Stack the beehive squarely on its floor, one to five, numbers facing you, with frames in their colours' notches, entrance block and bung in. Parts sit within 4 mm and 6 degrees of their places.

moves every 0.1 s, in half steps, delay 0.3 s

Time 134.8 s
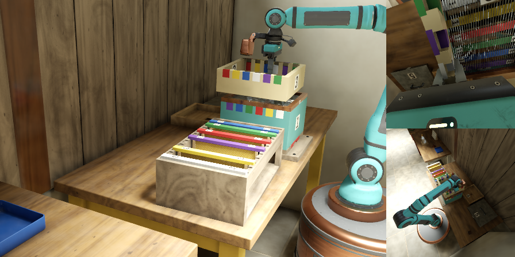C518 R586581692501600502456503410018

R502494499493500505500
hold
R502492499491500506500
hold
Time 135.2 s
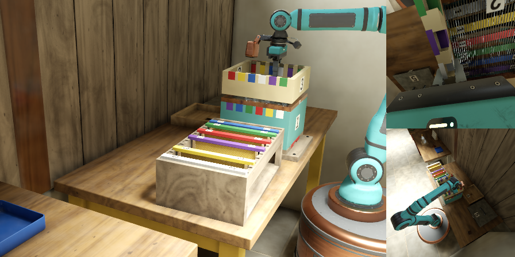C518 R590582692501600502455503411018

hold
R501494497
hold
hold
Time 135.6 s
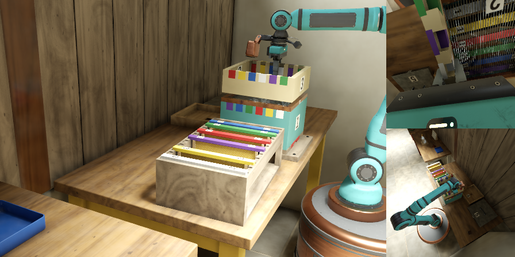C518 R590582693500600501455501410018

hold
R500496496
hold
R501494497493500503500
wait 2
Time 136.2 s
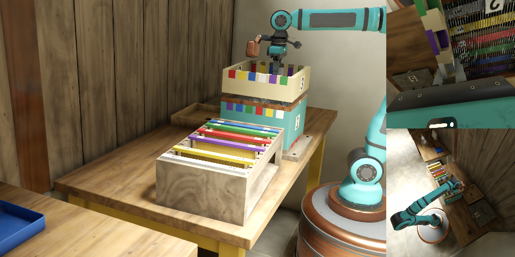C518 R590582692500600501455501410018

hold
R500508500
R500520500
R500528500
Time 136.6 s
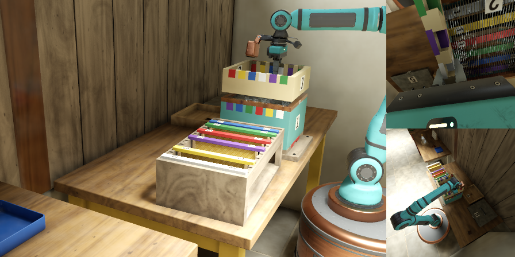C518 R590582692500600500455500411018

R502522499
R502510499496498501500
R502500499498500501500
hold
